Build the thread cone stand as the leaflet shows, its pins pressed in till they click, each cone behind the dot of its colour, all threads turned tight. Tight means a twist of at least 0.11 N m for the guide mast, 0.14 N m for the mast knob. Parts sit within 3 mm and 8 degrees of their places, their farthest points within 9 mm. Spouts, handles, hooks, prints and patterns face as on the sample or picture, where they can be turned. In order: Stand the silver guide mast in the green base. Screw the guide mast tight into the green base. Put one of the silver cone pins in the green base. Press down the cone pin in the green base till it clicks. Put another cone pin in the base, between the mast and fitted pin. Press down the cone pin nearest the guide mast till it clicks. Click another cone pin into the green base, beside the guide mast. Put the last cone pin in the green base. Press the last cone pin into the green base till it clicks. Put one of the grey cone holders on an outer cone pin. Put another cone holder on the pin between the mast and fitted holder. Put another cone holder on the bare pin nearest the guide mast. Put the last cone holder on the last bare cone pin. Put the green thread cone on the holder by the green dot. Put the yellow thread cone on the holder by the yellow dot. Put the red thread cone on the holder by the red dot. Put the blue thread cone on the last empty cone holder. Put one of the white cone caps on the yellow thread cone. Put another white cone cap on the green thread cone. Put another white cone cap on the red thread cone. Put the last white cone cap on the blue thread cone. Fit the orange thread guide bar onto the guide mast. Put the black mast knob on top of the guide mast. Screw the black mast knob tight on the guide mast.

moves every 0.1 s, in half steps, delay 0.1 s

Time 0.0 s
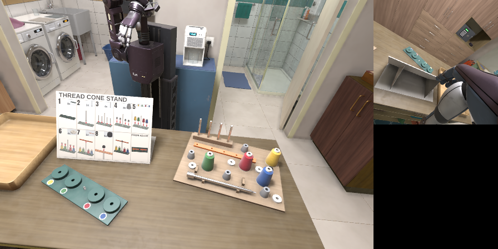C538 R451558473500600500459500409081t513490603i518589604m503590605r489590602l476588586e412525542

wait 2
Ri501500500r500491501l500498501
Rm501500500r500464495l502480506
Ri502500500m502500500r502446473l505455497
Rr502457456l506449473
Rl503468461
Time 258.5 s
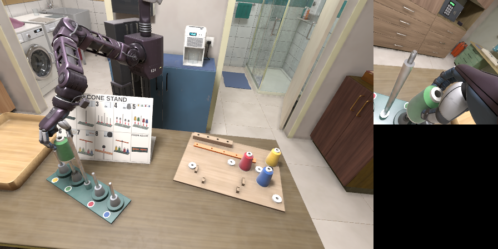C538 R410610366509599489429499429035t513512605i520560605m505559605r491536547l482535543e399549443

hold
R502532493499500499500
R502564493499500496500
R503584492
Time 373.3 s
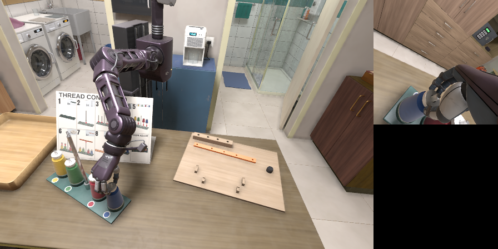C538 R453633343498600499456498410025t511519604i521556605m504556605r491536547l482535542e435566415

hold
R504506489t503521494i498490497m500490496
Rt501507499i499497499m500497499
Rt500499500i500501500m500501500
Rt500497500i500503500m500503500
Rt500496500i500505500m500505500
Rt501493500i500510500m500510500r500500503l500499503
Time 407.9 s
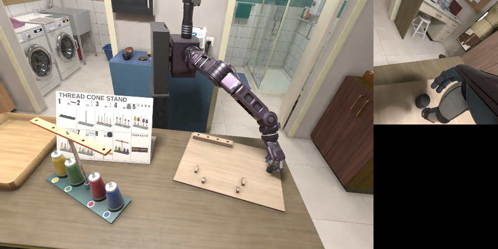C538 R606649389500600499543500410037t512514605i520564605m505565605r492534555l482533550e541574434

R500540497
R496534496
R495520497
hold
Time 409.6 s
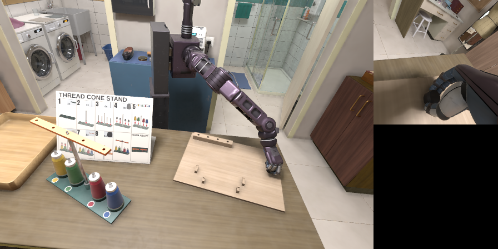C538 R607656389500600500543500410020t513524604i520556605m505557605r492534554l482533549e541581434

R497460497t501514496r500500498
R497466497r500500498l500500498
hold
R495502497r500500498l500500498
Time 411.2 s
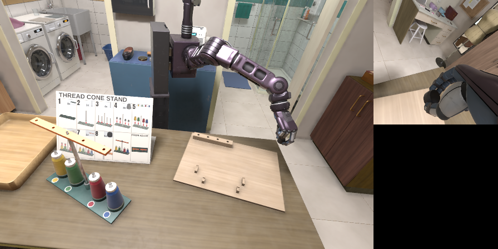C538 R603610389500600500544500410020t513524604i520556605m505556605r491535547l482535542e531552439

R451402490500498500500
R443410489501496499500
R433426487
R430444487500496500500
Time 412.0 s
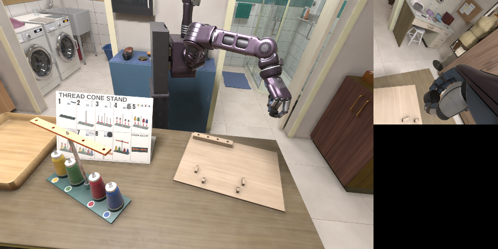C538 R584581387501600500548499412020t513524604i520556605m505556605r491535547l482535542e515543443

hold
B497500495
B488499482
B476498465
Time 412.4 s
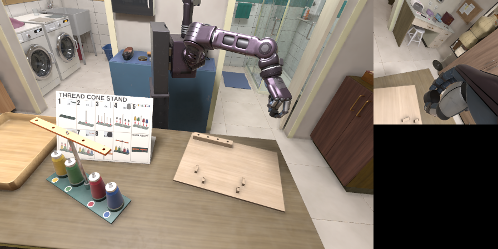C538 R583581386501600499547499412020t513524604i520556605m505556605r491535547l482535542e514543443

B465498450
R486500493 B459497441
B457497439
B461498443
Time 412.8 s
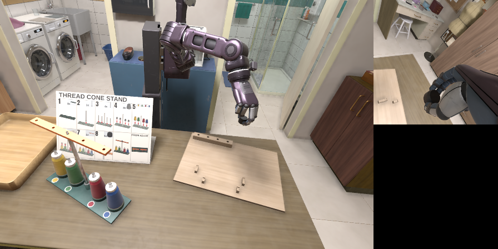C538 R548581372501600499535499406020t513524604i520556605m505556605r491535547l482535542e487543438

B470498454
B483498471
B493499487
B492497485
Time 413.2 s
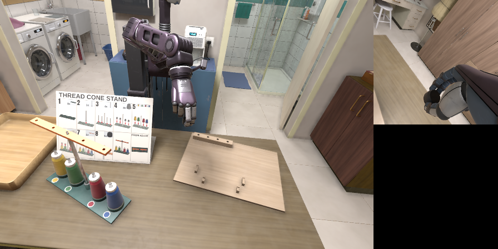C538 R509580365502600499522499402020t513524604i520556605m505556605r491535547l482535542e463545434

B481493470
R489492494 B468490452
R481496488 B460488441
R489498488500500497500 B458487437
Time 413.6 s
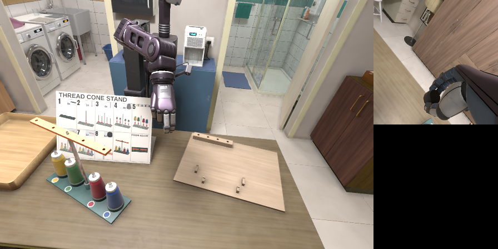C538 R490581359500600499513499401020t513524604i520556605m505556605r491535547l482535542e447546432

B461487441
B469489453
B480492470
B493496488
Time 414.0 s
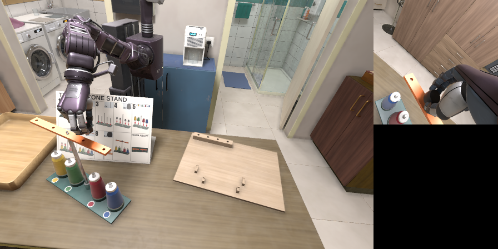C538 R438582354502600499496499400020t513524604i520556605m505556605r491535547l482535542e413545434

hold
hold
Rt500513497m499492497r500501500
hold
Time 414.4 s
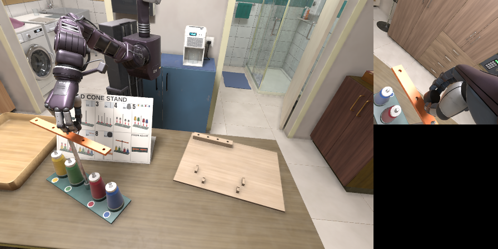C538 R435581354500600499494499400020t513524604i520556605m505556605r491535547l482535542e410544435

hold
R499500496
hold
hold
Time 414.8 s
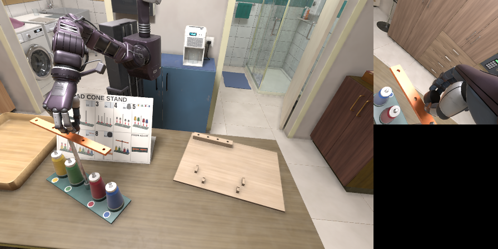C538 R434581354501600499494499400020t513524605i520556605m504556605r491536547l482535542e409544435

hold
R500502494
R492494499
R481488503500498500500
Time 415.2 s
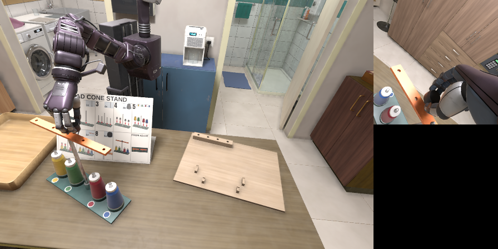C538 R434581354501600499494499400020t513524605i520556605m504556605r491536547l482535542e409544435

R468494509500496500500
R459510515500492500500
R462524512500490500500
R474530507500490500500
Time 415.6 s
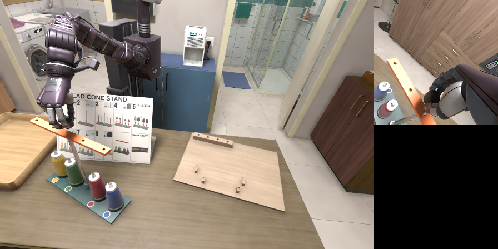C538 R428581357501600499497499400020t513524605i520556605m504556605r491536547l482535542e403544439

R487522501
hold
hold
hold
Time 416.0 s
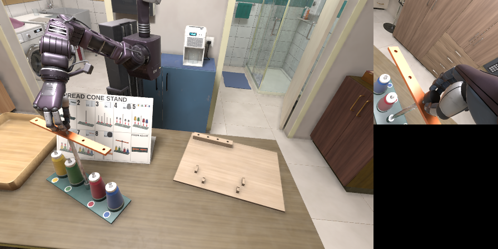C538 R424585359501600498501498400020t513524605i520556605m504556605r491536547l482535542e399546441

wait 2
R502502493
R505502490
R506500489
hold
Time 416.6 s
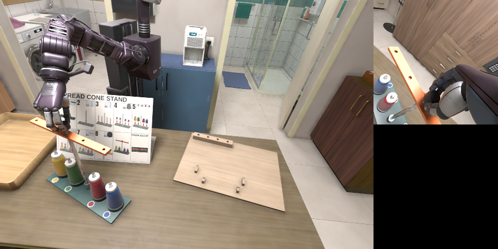C538 R424585359501600499501499400020t513524605i520556605m504556605r491536547l482535542e399546440

R503500492
hold
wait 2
R500506494
R499510496
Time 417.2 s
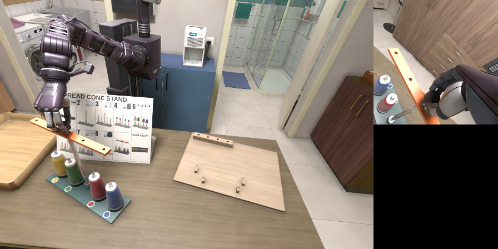C538 R425584358501600499501499400020t513524605i520556605m504556605r491536547l482535542e400546440

R499510496
R499510496
R500510494
R500510494
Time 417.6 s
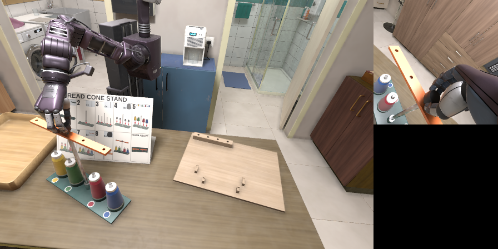C538 R424586359501600499501499400020t513524605i520556605m504556605r491536547l482535542e399547440

R502512493
R502512493
R502512493
R500510494
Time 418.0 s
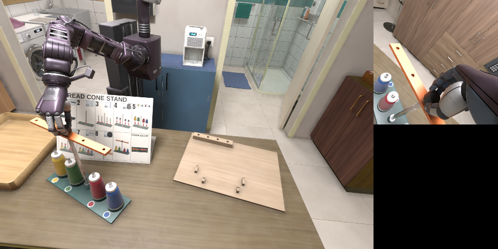C538 R424588359501600499501499400020t513524605i520556605m504556605r491536547l482535542e399547440

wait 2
Rt500513496
R502504493t500506498i500497499m500497499
Rt500499500i500501500m500501500
Rt500498500i500503500m500502500
Rt500496500i500504500m500504500
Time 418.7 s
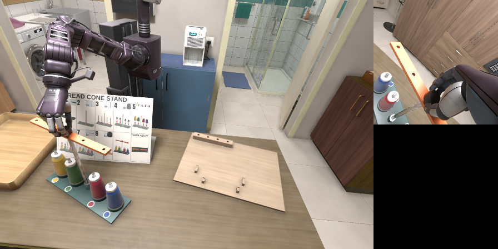C538 R424589359501600498501498400021t513523604i520556605m504557605r491536547l482535542e398547440

Rt500492500i500508500m500508500r500499502l500499502
Ri500505500m500506500r500498503
Rt500496500m501503500r500498506l501498505
Rr500500504l500499502
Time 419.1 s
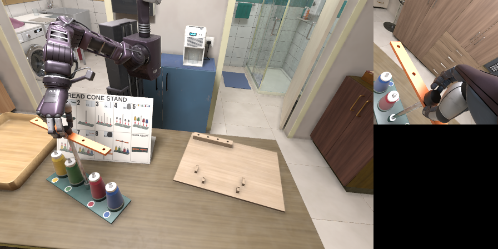C538 R424589359501600499501499400035t513516605i520563605m505564605r491535549l481535544e398548440

R508500485r500500502l501499504
R517500471r500500502l500499503
R523502463
R521502463r500500502
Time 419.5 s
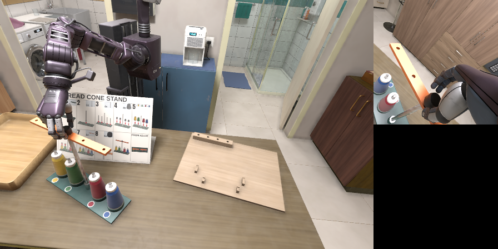C538 R425589357501600499501499400036t512515605i520564605m505564605r491534553l482533548e400548438

R511500464l501500501
R499500463t500504500r500500501
R486500467
R478502472499500501500t496505499
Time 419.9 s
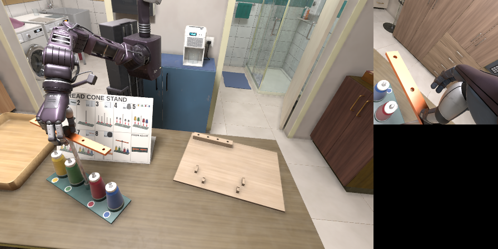C538 R428589351501600499501499400039t516512605i520564605m505564605r491534555l482532550e405551433

R471500483
R469502495t493500499
R474500510t493496500
R483502520t495493501
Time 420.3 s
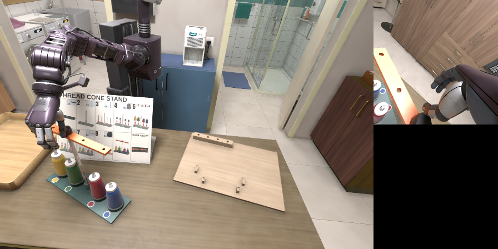C538 R423589348501600498500498400029t514522603i520564605m505564605r491534555l482532550e404553432

R496502522t498492501
R507502520t500494501
R516502515t501495501
R523502511t503496500
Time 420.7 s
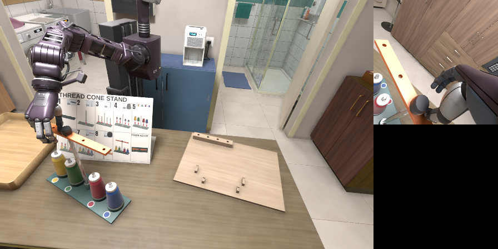C538 R421589354501600498501498400036t508516604i520564605m505564605r491534555l482532550e400550437

R527502503t504498500
R529502490t504500500
R524502479t504501500
R519502470t503502500
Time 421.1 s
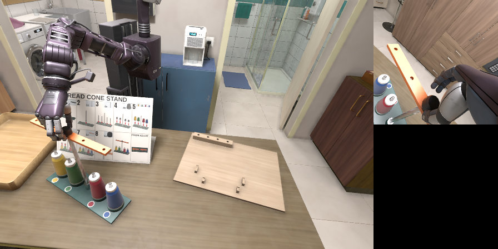C538 R426589356501600498501498400040t511511604i520564605m505564605r491534555l482532550e401548438

R509500465t502504500
R499500463t501505500
R489500467t499506500
R479500473t497505500
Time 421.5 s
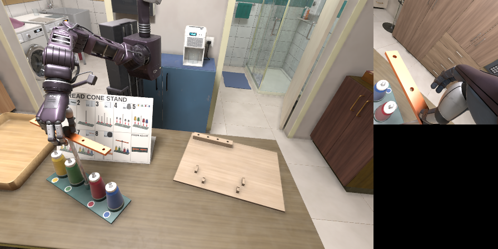C538 R428589351501600498501498400039t516512605i520564605m505564605r491534555l482532550e404551433

R473500484
R469500495t494501500
R473500508t493497500
R482502519t494494500
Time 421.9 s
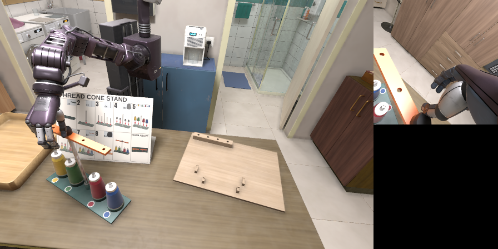C538 R423589348501600498500498400030t516522604i520564605m505564605r491534555l482532550e404553432

R496502522t497492500
R507502523t499493500
R517502517t501494500
R523502511t502496501
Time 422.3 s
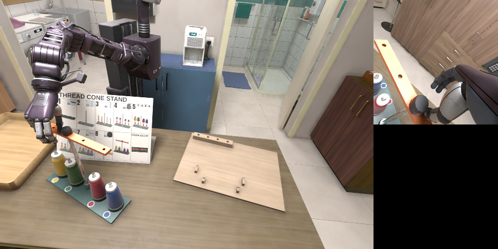C538 R421589354501600498501498400035t509516604i520564605m505564605r491534555l482532550e400550437

R527502500t504498501
R528502489t504500501
R525502480t503502500
R520502471t503504500
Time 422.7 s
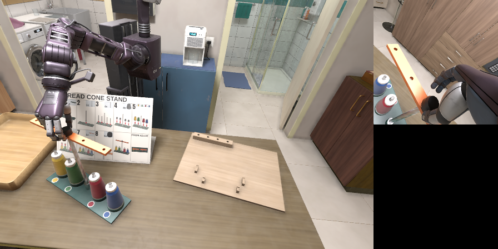C538 R425589356501600498501498400040t511511605i520564605m505564605r491534555l482532550e401549438

R509500465t502505500
R499500463t501506499
R488500465
R478500472t497505499
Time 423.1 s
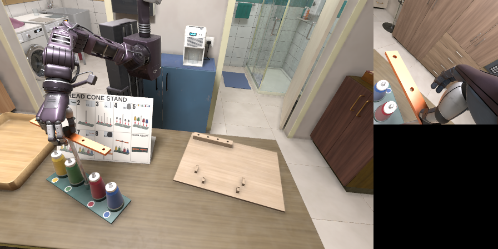C538 R428589351501600498501498400039t516513605i520564605m505564605r491534555l482532550e404551433

R473500484t495503500
R470502497t494500500
R473502508t494497500
R478502517t495494501
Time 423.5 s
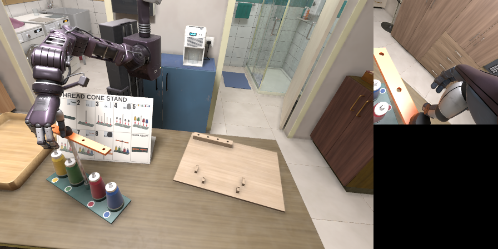C538 R423589349501600498500498400029t515522604i520564605m505564605r491534555l482532550e404553432

R498502531t497493501
R523504544t500495501
R530506537t502497500
R520504517t504498500
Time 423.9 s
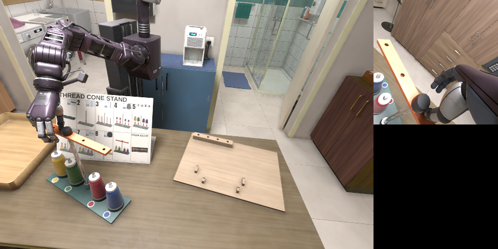C538 R422589356501600498501498400035t509516604i520564605m505564605r491534555l482532550e399549439

Rt502500500
R501502492
hold
R502500493
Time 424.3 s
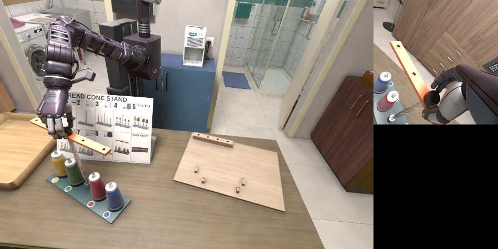C538 R424590359501600498501498400037t512514604i520564605m505564605r491534555l482532550e398547440

R502500485
R504500478
R513502475
R523500477
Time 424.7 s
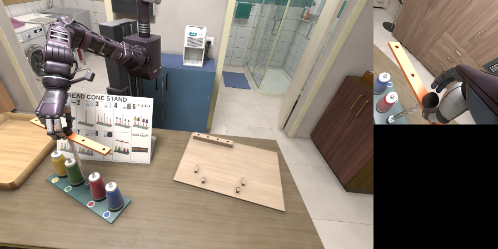C538 R424589357501600498501498400037t512515605i520564605m505564605r491534555l482532550e399548439

R521500473
R516502467t502505500
R505500463
R494500463t499507499
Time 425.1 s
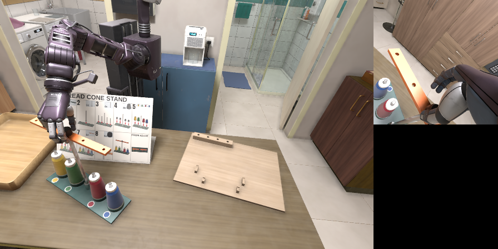C538 R428589353501600498501498400040t514511605i520564605m505564605r491534555l482532550e403550435

R482500471
R474500480t496504499
R471500491t495501500
R473502503t494497500
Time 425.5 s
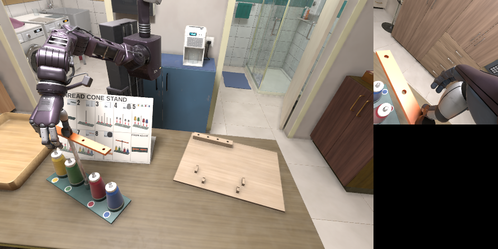C538 R425589349501600498501498400031t516520604i520564605m505564605r491534555l482532550e405553432

R479502513t495494500
R490502519t497493501
R503502521t499493501
R512502519t501494501
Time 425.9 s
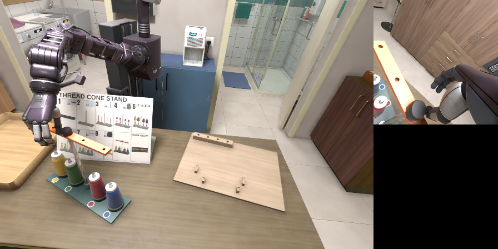C538 R420589352501600498501498400033t510519604i520564605m505564605r491534555l482532550e401552435

R520502514
R525502507t504497500
R530502498t504499500
R532500488t504500500
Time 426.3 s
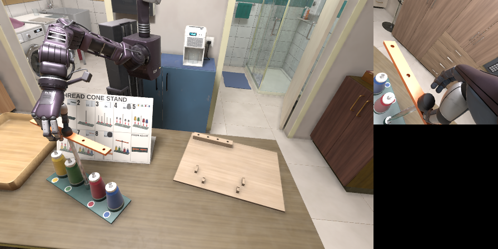C538 R423589356501600498501498400039t509512604i520564605m505564605r491534555l482532550e399549438

R534502475t503502500
R529502464
R513500454t500503500
R494500451
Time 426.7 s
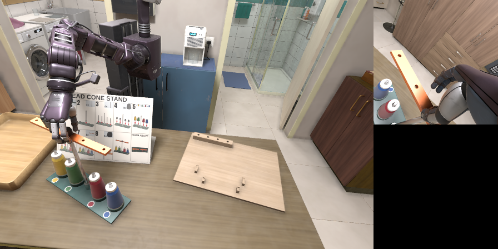C538 R430589353501600498501498400038t513513604i520564605m505564605r491534555l482532550e404549435

R476500457
R462500469
R457498487
R459500505
